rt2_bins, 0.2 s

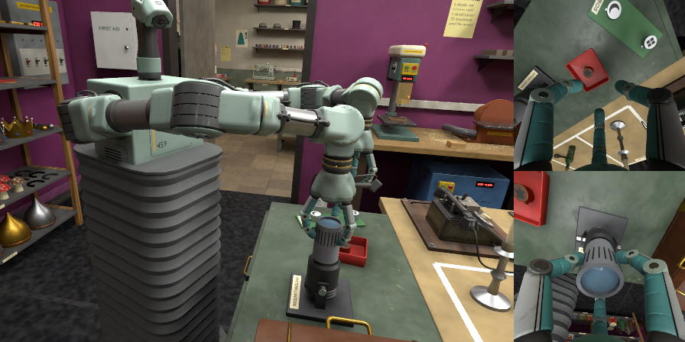R 598 -17 187, 1 0 -100, 8 -100 1, 51, tips 0 -33 146, 30 17 146, -28 18 146. L 564 256 224, 0 0 -100, -22 98 0, 54, tips 0 35 146, 31 -18 147, -30 -17 146. Base. Camera 792 -657 566, -49 80 -35, 85 53 4

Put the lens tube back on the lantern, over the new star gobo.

0 128 127 128 128 128 38 191 128 128 128 128 128 128 128 128 128 128 128 128 128 128 128 157 128 128 128 128 128 128 128 128 128 128 128 128
